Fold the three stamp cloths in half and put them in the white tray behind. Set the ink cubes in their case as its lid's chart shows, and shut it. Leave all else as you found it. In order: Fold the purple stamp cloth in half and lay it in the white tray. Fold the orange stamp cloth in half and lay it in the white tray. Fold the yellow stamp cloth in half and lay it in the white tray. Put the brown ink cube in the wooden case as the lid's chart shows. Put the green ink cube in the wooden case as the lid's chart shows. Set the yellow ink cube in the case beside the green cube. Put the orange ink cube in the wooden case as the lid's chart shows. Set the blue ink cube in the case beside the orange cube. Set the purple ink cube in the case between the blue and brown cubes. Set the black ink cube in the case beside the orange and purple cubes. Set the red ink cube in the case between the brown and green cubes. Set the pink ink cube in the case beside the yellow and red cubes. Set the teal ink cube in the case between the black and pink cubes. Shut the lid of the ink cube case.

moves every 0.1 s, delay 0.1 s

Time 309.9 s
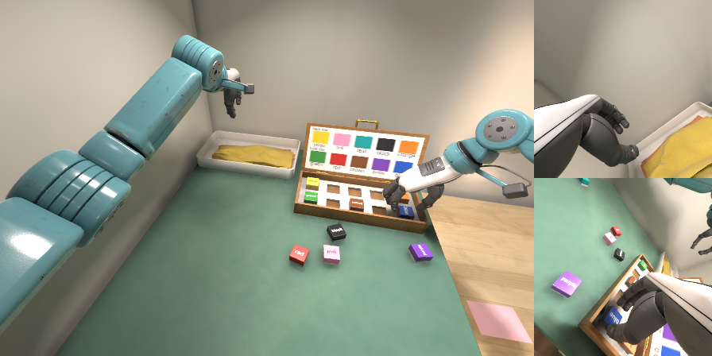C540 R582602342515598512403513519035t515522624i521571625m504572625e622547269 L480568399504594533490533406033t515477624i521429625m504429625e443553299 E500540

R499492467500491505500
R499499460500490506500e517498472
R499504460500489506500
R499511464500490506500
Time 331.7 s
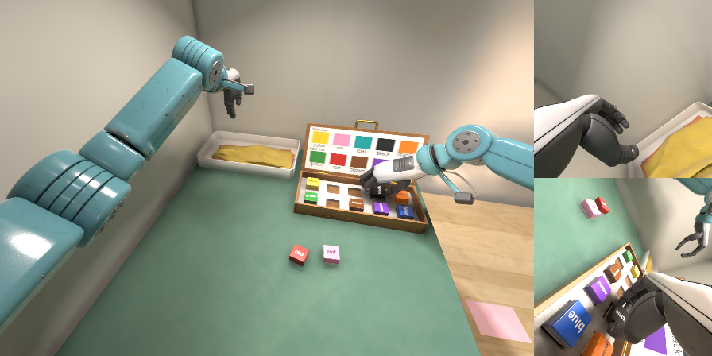C540 R573607361507594535402499522029t515524624i521567625m504567626e616553275 L480568399504594533490533406033t515477624i521429625m504429625e443553299 E500540

R499497500490500502500
R500498501490500502500
R501500502491500502500
R500501502492500502500
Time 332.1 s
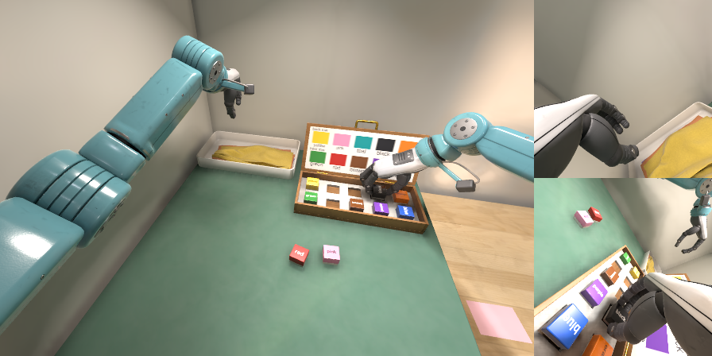C540 R573606360504598522402499522029t515523624i521567625m504567626e612552279 L480568399504594533490533406033t515477624i521429625m504429625e443553299 E500540

R500501502493500502500
R500502501495500501500
R500502501497500500500
hold
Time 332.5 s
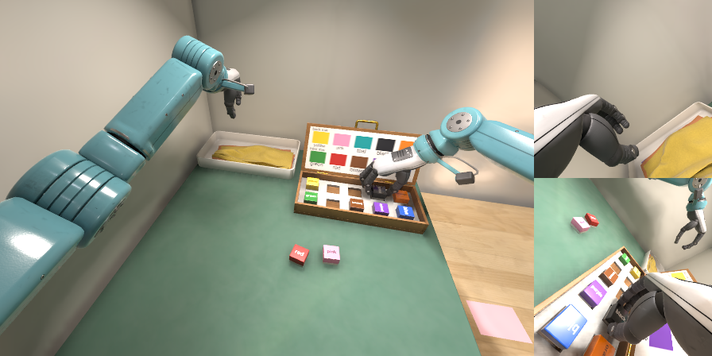C540 R573607361502599513402499522029t515523624i521567625m504567626e607552283 L480568399504594533490533406033t515477624i521429625m504429625e443553299 E500540

R500501500500500500500
hold
hold
hold
Rt500503500i500498500m500499500
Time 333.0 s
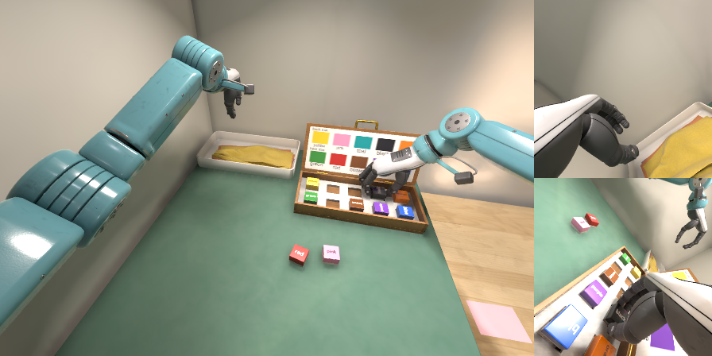C540 R573608361502599512402499522029t515523625i521567625m504567626e607553283 L480568399504594533490533406033t515477624i521429625m504429625e443553299 E500540

Rt500499500i500499500m500499500
Ri500501500m500501500
Rt500499500i500502500m500502500
Rt500498500i500503500m500503500
hold
Rt500499500i500502500m500503500
Rt500501500
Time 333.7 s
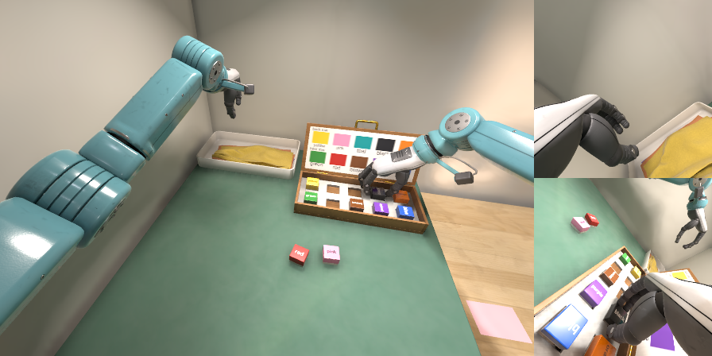C540 R573608361502599512402499522035t515520625i521570625m504570626e607553283 L480568399504594533490533406033t515477624i521429625m504429625e443553299 E500540

Ri500501500
Ri500501500
Rt500501500
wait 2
R500496500
R500491500
R497485497
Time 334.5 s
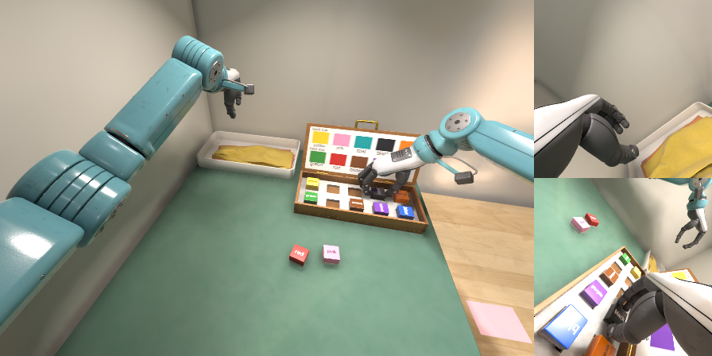C540 R573607361502599512402499522035t515522625i521571625m504572626e607552283 L480568399504594533490533406033t515477624i521429625m504429625e443553299 E500540

R491482493500501500500t500498500i500502500m500502499
R482483486500503500500t500494500i500506500m500506499
R474487479500504500500e516489488
R469491475500504500500
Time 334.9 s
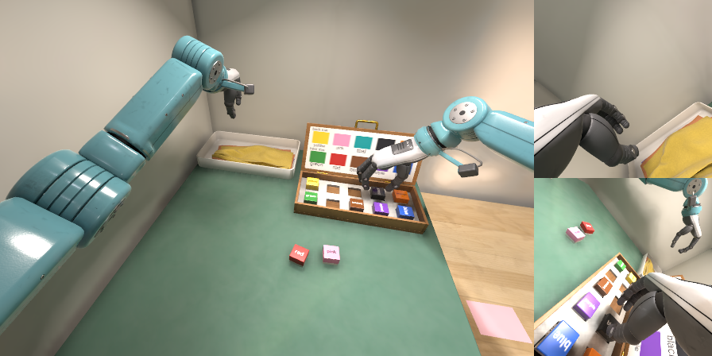C540 R569600358502599512403499524039t515520625i521574625m504574625e610549281 L480568399504594533490533406033t515477624i521429625m504429625e443553299 E500540

R468494474500504500500
R467496474500504500500
R467497475500505500500
R468498474500505500500
